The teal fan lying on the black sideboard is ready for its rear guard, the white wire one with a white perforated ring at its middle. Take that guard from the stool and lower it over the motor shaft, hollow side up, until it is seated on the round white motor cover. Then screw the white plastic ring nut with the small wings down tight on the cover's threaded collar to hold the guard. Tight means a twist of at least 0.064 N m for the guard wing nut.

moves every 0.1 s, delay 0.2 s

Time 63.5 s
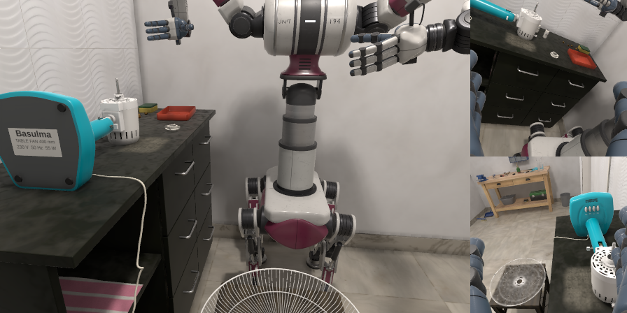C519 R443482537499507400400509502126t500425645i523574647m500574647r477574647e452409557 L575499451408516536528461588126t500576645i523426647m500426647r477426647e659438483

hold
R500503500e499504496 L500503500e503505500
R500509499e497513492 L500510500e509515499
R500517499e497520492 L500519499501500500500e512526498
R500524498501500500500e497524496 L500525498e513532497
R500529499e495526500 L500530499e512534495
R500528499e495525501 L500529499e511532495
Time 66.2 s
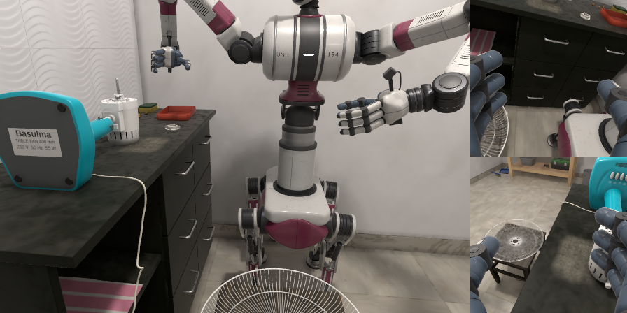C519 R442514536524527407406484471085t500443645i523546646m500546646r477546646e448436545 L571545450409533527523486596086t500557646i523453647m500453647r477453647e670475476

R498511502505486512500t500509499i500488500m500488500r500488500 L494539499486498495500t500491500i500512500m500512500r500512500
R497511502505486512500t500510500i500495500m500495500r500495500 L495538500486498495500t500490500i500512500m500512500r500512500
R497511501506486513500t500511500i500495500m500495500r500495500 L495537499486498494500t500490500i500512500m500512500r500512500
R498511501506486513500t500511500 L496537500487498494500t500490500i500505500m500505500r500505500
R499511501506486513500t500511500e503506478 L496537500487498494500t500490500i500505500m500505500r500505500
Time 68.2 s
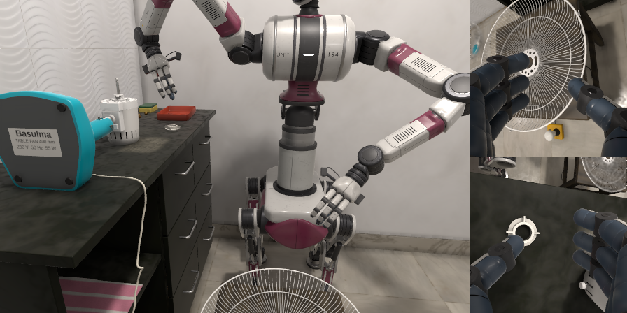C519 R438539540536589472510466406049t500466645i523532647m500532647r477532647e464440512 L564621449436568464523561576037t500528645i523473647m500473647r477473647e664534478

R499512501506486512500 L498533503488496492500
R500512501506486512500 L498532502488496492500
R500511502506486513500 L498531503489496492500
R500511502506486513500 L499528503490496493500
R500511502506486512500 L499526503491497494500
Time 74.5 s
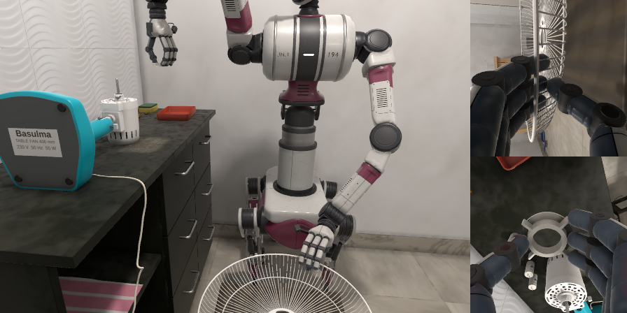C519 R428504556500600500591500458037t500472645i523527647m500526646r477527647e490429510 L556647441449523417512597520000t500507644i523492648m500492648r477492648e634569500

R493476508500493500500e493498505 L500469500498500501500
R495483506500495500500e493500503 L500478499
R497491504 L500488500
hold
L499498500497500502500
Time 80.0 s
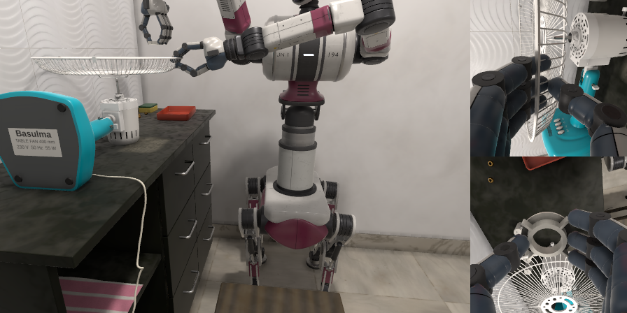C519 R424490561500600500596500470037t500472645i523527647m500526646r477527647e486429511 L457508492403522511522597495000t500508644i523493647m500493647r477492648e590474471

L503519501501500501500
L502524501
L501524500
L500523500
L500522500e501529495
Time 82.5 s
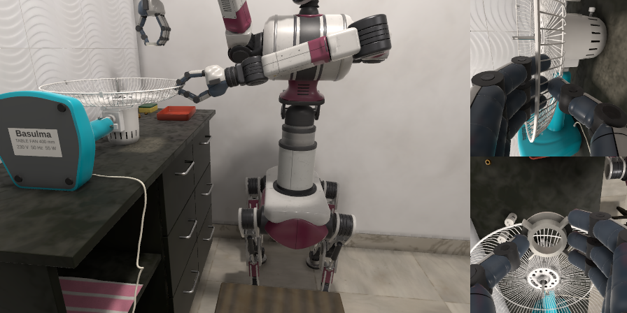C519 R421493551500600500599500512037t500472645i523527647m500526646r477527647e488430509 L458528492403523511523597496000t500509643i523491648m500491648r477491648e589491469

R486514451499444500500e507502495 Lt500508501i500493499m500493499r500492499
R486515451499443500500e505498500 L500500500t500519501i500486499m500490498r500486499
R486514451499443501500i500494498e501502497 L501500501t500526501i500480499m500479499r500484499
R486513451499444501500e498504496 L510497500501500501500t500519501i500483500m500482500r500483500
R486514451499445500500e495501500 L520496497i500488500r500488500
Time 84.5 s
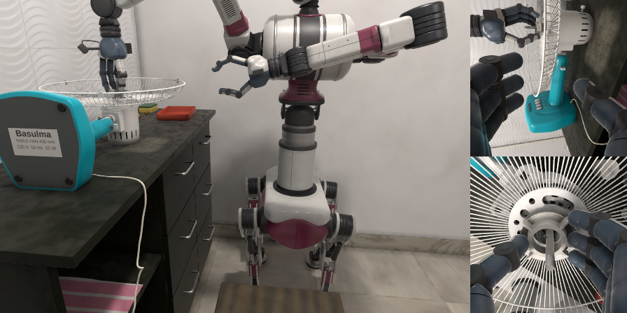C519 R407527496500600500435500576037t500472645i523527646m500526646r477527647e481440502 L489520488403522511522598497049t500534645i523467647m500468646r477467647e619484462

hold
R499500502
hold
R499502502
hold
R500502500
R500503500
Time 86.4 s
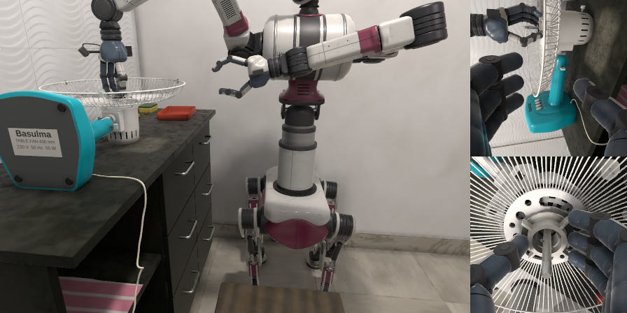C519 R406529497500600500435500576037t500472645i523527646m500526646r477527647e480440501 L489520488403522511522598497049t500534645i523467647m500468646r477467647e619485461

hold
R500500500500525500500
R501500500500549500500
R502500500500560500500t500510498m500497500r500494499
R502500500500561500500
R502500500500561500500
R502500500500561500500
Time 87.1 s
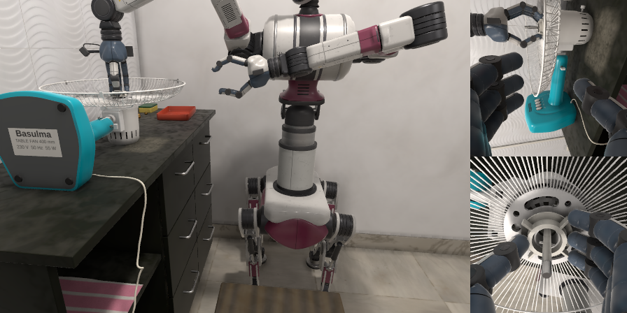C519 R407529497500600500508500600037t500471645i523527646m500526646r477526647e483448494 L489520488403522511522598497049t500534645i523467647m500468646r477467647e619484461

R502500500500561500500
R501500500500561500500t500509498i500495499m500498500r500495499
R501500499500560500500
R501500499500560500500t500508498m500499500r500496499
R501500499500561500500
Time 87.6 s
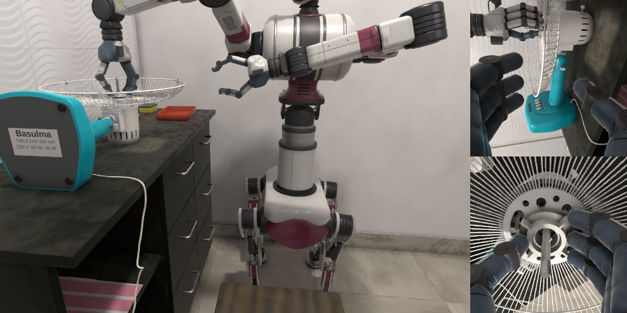C519 R407529497500600500588500547037t500471645i523527646m500526647r477526647e485458487 L489520488403522511522598497049t500534645i523467647m500468646r477467647e619484462

R501500499500561500500i500496500
R501500499500561500500t500508498
R501500499500561499500
R500500499500561499500t500508498i500497499r500497499
R500500500500561500500m500501500
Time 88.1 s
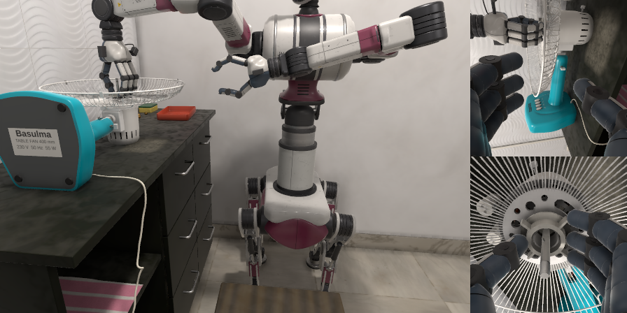C519 R407529496499600500581500442037t500470645i523526647m500525647r477526647e486467483 L489520488403522511522598497049t500534645i523467647m500468646r477467647e619484462

R500500500500561500500
R500500499500561500500
R500500500500560500500
R500500500500560500500t500509498i500496499m500499500r500496499
R500500500500561500500i500495499m500498500r500495499
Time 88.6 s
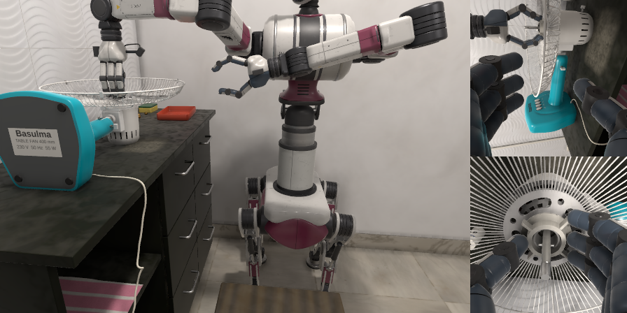C519 R407529496500600500474500404038t500471645i523527647m500526647r477526647e485474480 L489520489403522511522598497049t500534645i523467647m500468646r477467647e619484462

R500500500499557500500
R500500500500536500500
R500500500500514500500
hold
hold
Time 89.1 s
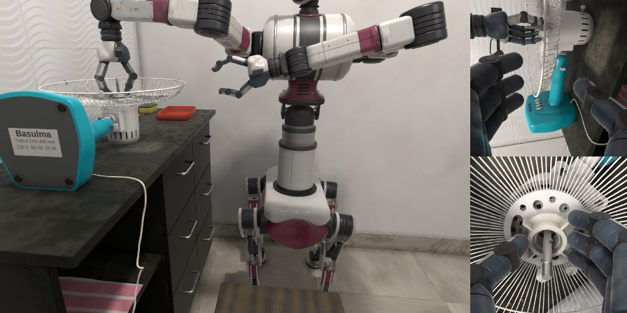C519 R407529496500600500414500449037t500472645i523527647m500526647r477527647e484478480 L489520489403522511522598497049t500534645i523467647m500468646r477467647e619484462

Rt500496500i500510500m500504500r500510500
Rt500493500i500511501m500507500r500512501
Rt500490500i500513501m500509500r500513501
Rt500493500i500511500m500505500r500511500
Rt500499500i500506499m500501500r500505499
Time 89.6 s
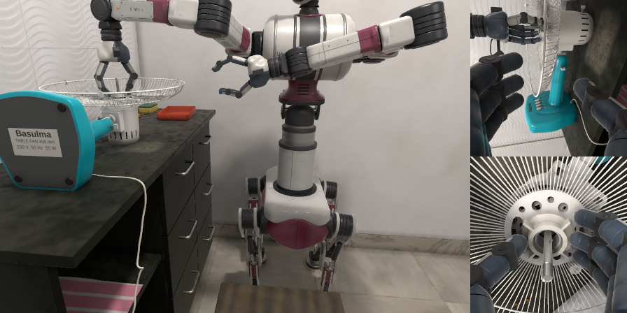C519 R407529496500600500414500449047t500467645i523536647m500531647r477536648e484478480 L489520488403522511522598497049t500534645i523467647m500468646r477467647e619485461

Rt500504500i500502499m500498500r500502499
hold
Rt500504500i500499500m500498500
hold
hold
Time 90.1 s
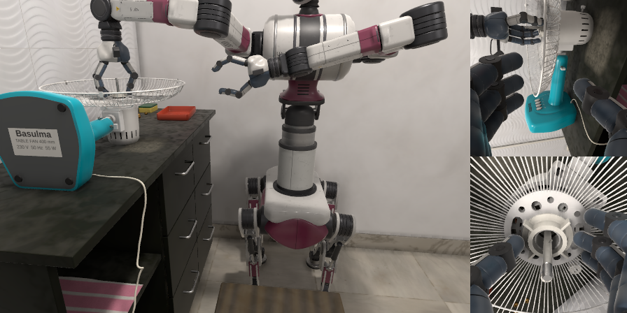C519 R407529496500600500414500449046t500468645i523541647m500531647r477541647e484478480 L489520488403522511522598497049t500534645i523467647m500468646r477467647e619484461

hold
R501495501500493500500
R501490501500484500500
R501492501500467500500
R501497501500451500500
R500500500500442500500
R500500500501440500500
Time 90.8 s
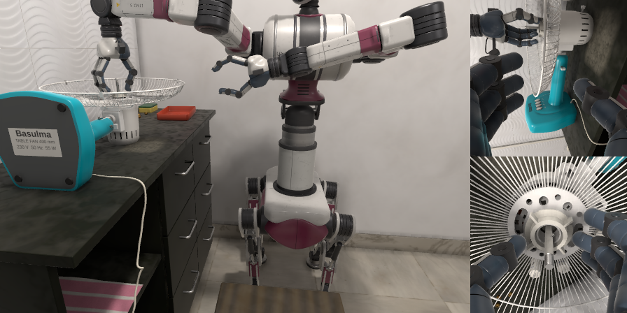C519 R407526497500600500437500423045t500468645i523541647m500531647r477541647e485473481 L489520489403522511522598497049t500534645i523467647m500468646r477467647e619485461

R500500500501441500500
R500500500500441500500
R500500500500441500500
R500500500500441500500e501489504
R500500500500441500500
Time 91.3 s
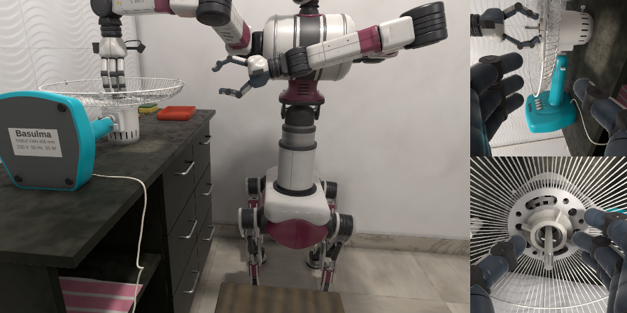C519 R407526497500600500538500408045t500468645i523541647m500531647r477541647e485466483 L489520488403522511522598497049t500534645i523467647m500468646r477467647e619485461

R500500500500440500500
R500500500500440500500
R500500500500441500500
R500500500500441501500
R500499500500441501500
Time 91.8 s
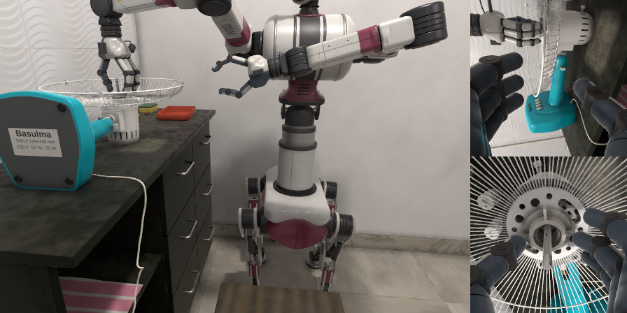C519 R407527497501600500600499491045t500468645i523541647m500531647r477541647e485459486 L489520489403522511522598497049t500534645i523467647m500468646r477467647e619485461

R500499500500441500500
R500500500500441500500
R500500499500441500500
R500500500500441501500
R500500500500441501500
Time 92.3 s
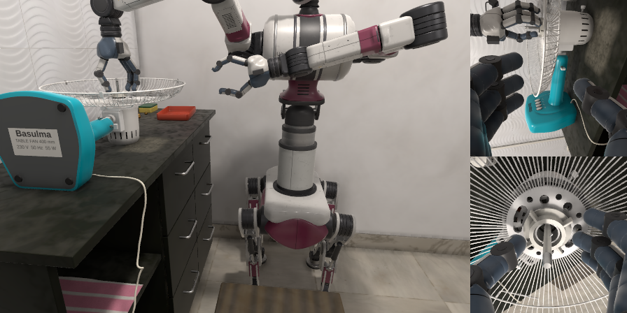C519 R407527497500600500555500583045t500468645i523541647m500531647r477541647e484449492 L489520488403522511522598497049t500534645i523467647m500468646r477467647e619485461

R500501500500445500500
R500505500500465500500
R500509500500490500500
R500508500500522500500
R500503500500548500500
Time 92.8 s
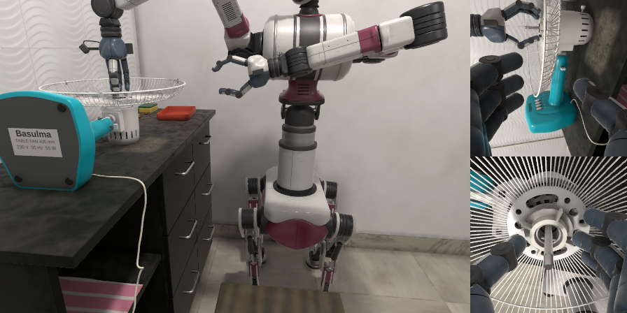C519 R407528497500600500474500597045t500468645i523541647m500531647r477541647e482443498 L489520489403522511522598497049t500534645i523467647m500468646r477467647e619485461

R500500500500559500500
R500500500500561500500t500501500
R500500500500561500500
R500500500500561500500t500502500
R500500500500561500500
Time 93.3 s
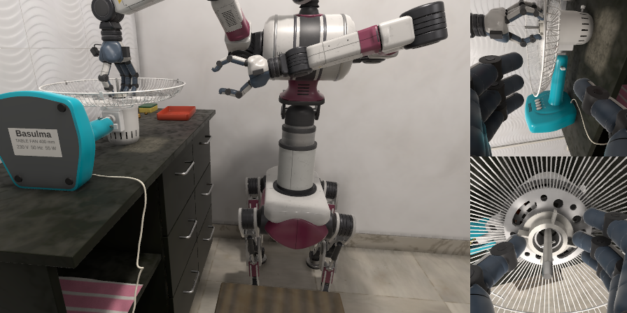C519 R407529497500600500559500581045t500468645i523541647m500531647r477541647e484453490 L489520488403522511522598497049t500534645i523467647m500468646r477467647e619484461

R500501500500561500500t500502499
R500501500500561500500t500502499
R500500500500561500500
R500500501500561500500t500501500
R500500501500561500500
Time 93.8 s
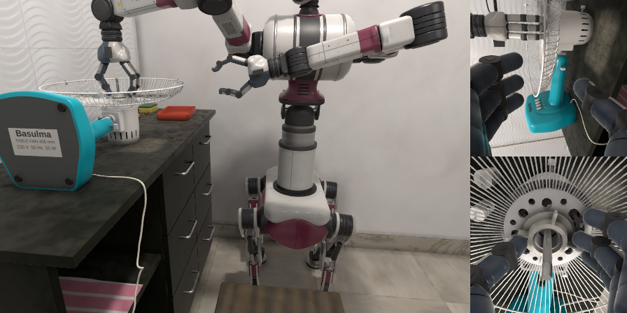C519 R407529497500600500599500483044t500470645i523541647m500531647r477541647e485463484 L489520488403522511522598497049t500534645i523467647m500468646r477467647e619484461

R500500500499561500500t500499500
R500500500499561500500t500498501
R500501500500561500500t500497501
R500501500500561499500
R501500500499561499500
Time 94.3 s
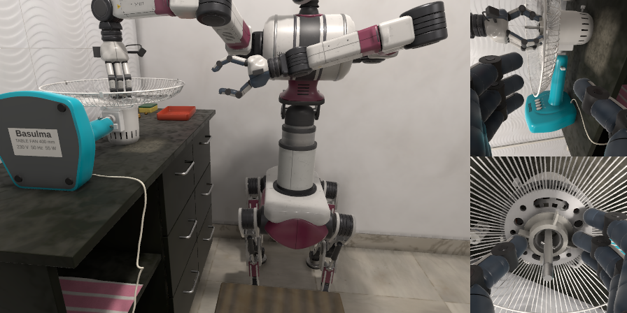C519 R407529497500600500528500404045t500469645i523541647m500531647r477541647e485471481 L489520488403522511522598497049t500534645i523467647m500468646r477467647e619484461

R500500500500561500500
R500500500500561500500t500501499
R500500500500555500500t500502499
R500495500t500503498
R500490500500498500500t500504498
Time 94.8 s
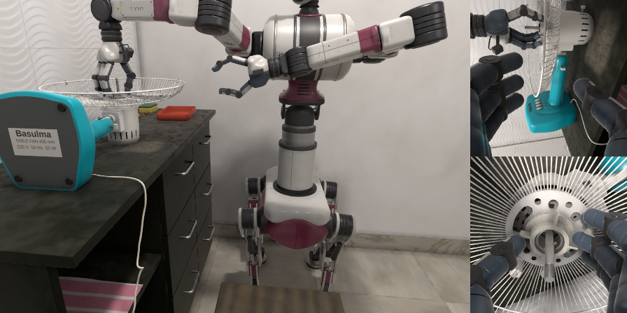C519 R407529497500600500427500432046t500468645i523541647m500531647r477541647e484477480 L489520488403522511522598497049t500534645i523467647m500468646r477467647e619484461

R500491500500469500500t500503499
R500497500500450500500t500500501
R500500500500442500500t500498501
R500500500500440500500t500498501
R500500500500440500500
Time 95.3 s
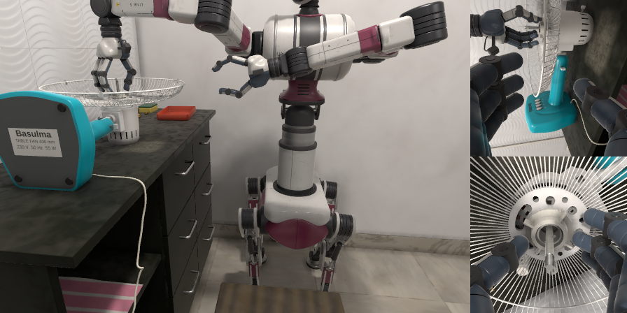C519 R407527497500600500455500411043t500471644i523541647m500531647r477541647e485472481 L489520488403522511522598497049t500534645i523467647m500468646r477467647e619485461

R500500500500440500500
R500500500500441500500
R500500500500441500500
R500500500500440500500
R500499500500440501500
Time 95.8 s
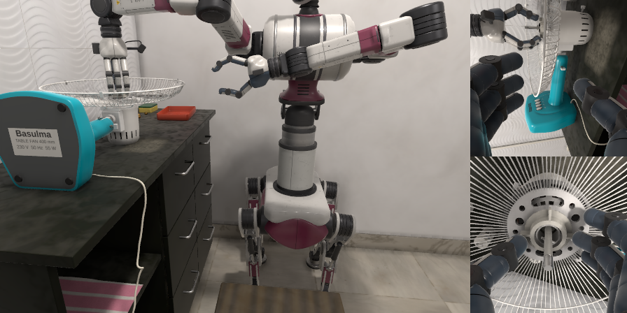C519 R407527497500600500566500425044t500469645i523541647m500531647r477541647e485464484 L489520488403522511522598497049t500534645i523467647m500468646r477467647e619485461

R500500500500441501500
R500500500500441500500
R500500500500441500500
R500500500500440500500
R501500500500440500500
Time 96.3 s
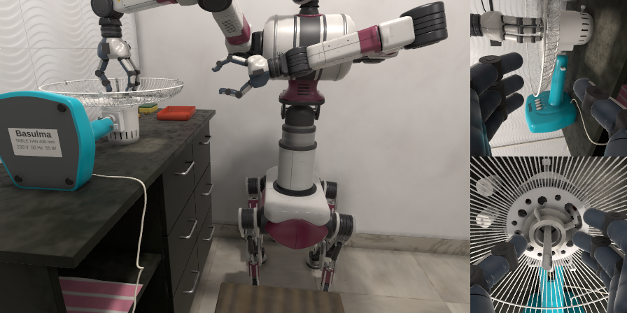C519 R407527497500600500599500513044t500469645i523541647m500531647r477541647e485455488 L489520488403522511522598497049t500534645i523467647m500468646r477467647e619485461

R500499500500440501500
R500499500500441501500
R500500500500441500500
R500500500500441500500
R500500500500441500500
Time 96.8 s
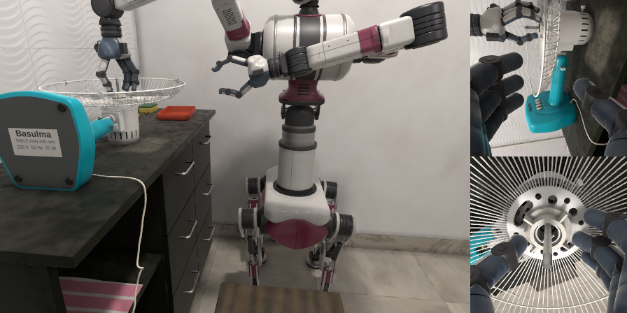C519 R407527497500600500534500594044t500469645i523541647m500531647r477541647e483446495 L489520488403522511522598497049t500534645i523467647m500468646r477467647e619485461

R500499500500440500500
R500500500500444500500
R500505500500465501500
R500510500500487500500
R500508500500498500500
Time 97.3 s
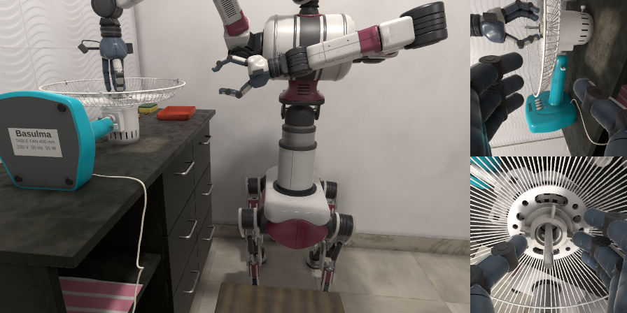C519 R407528497500600500435500576044t500469645i523541647m500531647r477541647e480437504 L489520489403522511522598497049t500534645i523467647m500468646r477467647e619485461

hold
hold
hold
hold
R500500500500525500500
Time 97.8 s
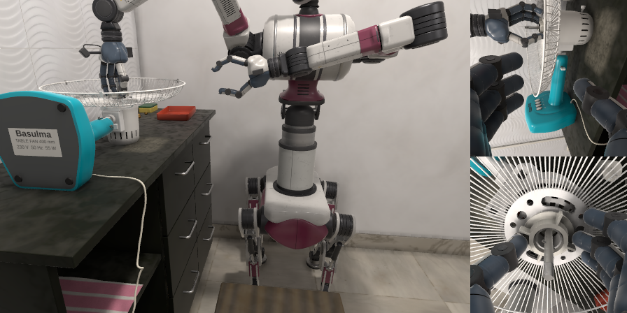C519 R407529497500600500433500575044t500469645i523541647m500531647r477541647e479438504 L489520489403522511522598497049t500534645i523467647m500468646r477467647e619484461

R500500500500550500500
R500501499500560500500
R500501499500561500500
R500500500500561500500
R500500500500561500500
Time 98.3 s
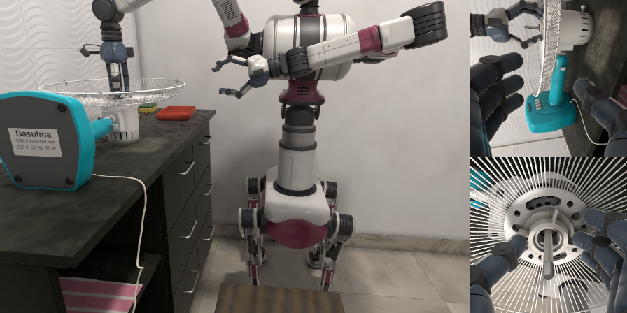C519 R407530497500600500506500600044t500469645i523541647m500531647r477541647e482446496 L489520488403522511522598497049t500534645i523467647m500468646r477467647e619484461

R500500500500561500500
R500501500500561500500
R500501500500561500500
R500501500500561500500t500499501
R500500501500561500500
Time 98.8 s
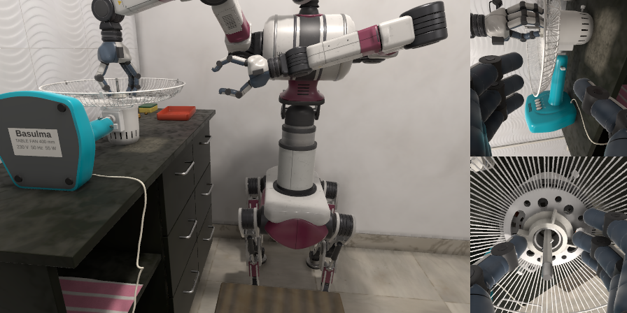C519 R407530497500600500588500548044t500469645i523541647m500531647r477541647e485457488 L489520488403522511522598497049t500534645i523467647m500468646r477467647e619484461

R500500501500561500500
R500500500500561500500
R500501500499561500500t500500499
R500501500499561500500t500501499
R500500501500561499500t500501498
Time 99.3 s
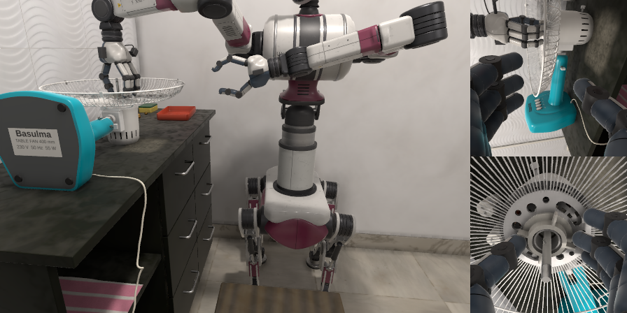C519 R407530497499600500582501443045t500468646i523541647m500531647r477541647e486466483 L489520488403522511522598497049t500534645i523467647m500468646r477467647e619484461

R500500500500561499500t500501499
R500500500500561500500t500501499
R500500500500561500500
R500501500500561500500t500501501
R500500500500561500500
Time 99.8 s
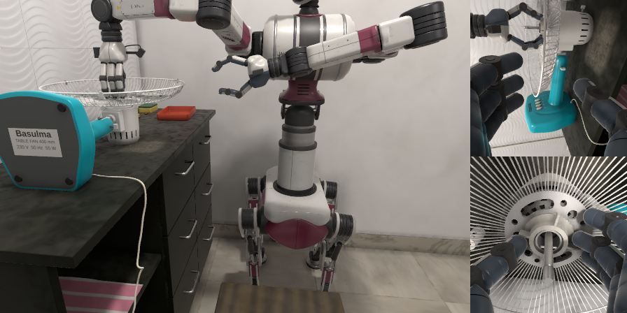C519 R407530497500600500485500401044t500469644i523541647m500531647r477541647e485473481 L489520488403522511522598497049t500534645i523467647m500468646r477467647e619484461

R500499500500556500500t500500502
R500495500499530500500t500499502
R500491500499498500500t500498502
R500492500500469500500t500499500
R500497500500450500500
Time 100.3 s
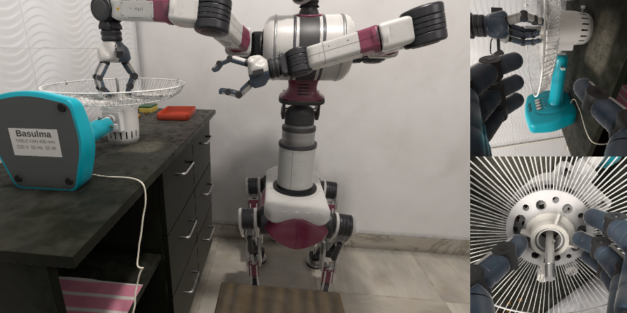C519 R407528497500600500418500443044t500469646i523541647m500531647r477541647e484475480 L489520488403522511522598497049t500534645i523467647m500468646r477467647e619484461

R500500500500442500500t500500499
R500500500500441500500
R500499500500440500500t500500499
R500500500500440500500
R500500500500440501500
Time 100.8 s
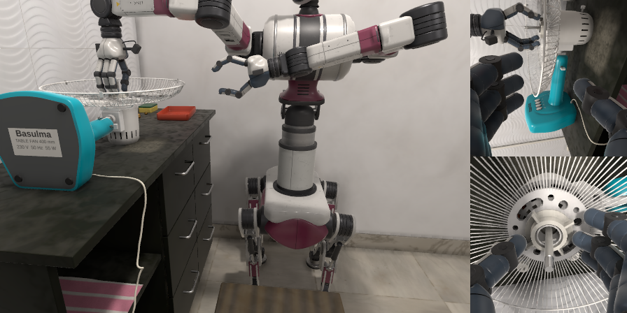C519 R407527497500600500507500400045t500469645i523541647m500531647r477541647e485469482 L489520488403522511522598497049t500534645i523467647m500468646r477467647e619485461

R500500500500441501500
R500500500500441500500
R500500500500440500500
R499500500500440500500
R500499500501441500500
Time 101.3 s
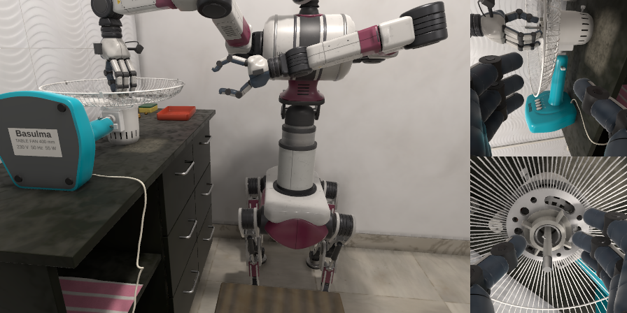C519 R407527497500600500587500450045t500469645i523541647m500531647r477541647e485460486 L489520488403522511522598497049t500534645i523467647m500468646r477467647e619485461

R500499500500441501500
R500500500500440501500
R500500500500440500500
R500500500500441500500
R500500500500441500500
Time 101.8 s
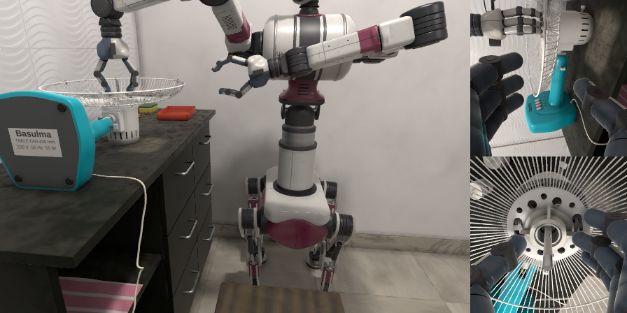C519 R407527497500600500584500554045t500469645i523541647m500531647r477541647e484451491 L489520489403522511522598497049t500534645i523467647m500468646r477467647e619485461

R501500500500441500500
R500499499500440500500
R500500500500440500500
R500500500500441500500
R501501500500445500500
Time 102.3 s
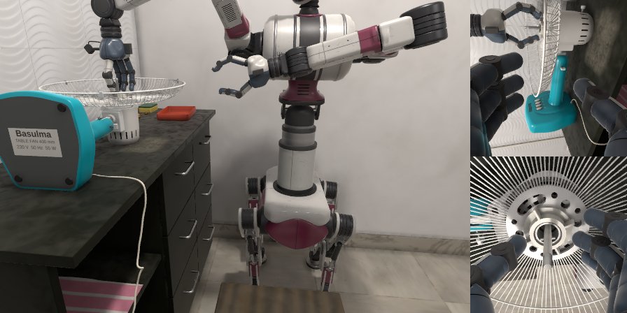C519 R407527497500600500491500600045t500469645i523541647m500531647r477541647e481441499 L489520488403522511522598497049t500534645i523467647m500468646r477467647e619485461

R500505500500465500500
R500510500500490500500
R500508500500522500500
R500503500500547500500
R500500500500558501500
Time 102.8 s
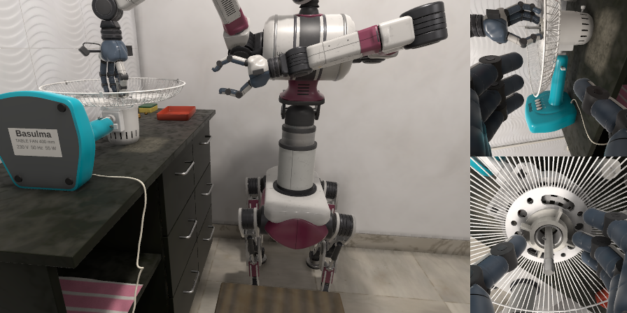C519 R407530497500600500438500578045t500469645i523541647m500531647r477541647e479439503 L489520488403522511522598497049t500534645i523467647m500468646r477467647e619485461

R500500500500560500500
R500500500500560500500
R500500500500560500500
R500500500500560500500
R500500500500559500500t500501500
